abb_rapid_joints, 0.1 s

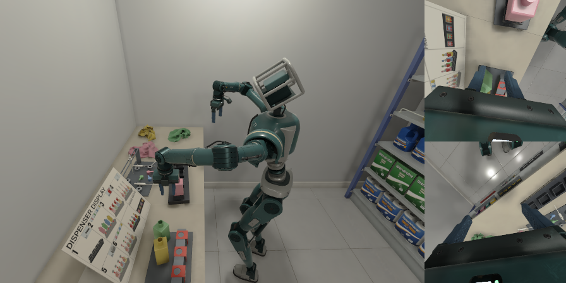R joints 112 34 -86 104 -67 101 -107, 401 -113 358, 0 0 -100, 0 100 0, 110. L joints -31 116 13 97 -69 69 -53, 415 462 194, -1 0 -100, -91 -42 1, 42. Torso joints 441. Base. Camera -24 1039 883, 32 -81 -50, -92 -38 4
T_ROB_R: MoveAbsJ [112.5,34.3,-85.8,104.1,-67.5,101.3,-107.1], vmax, fine, tool0;
T_ROB_R: g_MoveTo 110.0;
T_ROB_L: MoveAbsJ [-30.8,115.9,12.9,96.7,-68.5,68.8,-52.6], vmax, fine, tool0;
T_ROB_L: g_MoveTo 41.9;
Set_torso [440.9];
Set_base [0.0,0.0,0.0];

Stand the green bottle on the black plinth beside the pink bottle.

T_ROB_L: MoveAbsJ [-26.6,110.7,9.8,91.0,-70.7,73.3,-62.4], vmax, fine, tool0;
Set_base [-0.3,0.1,0.0];
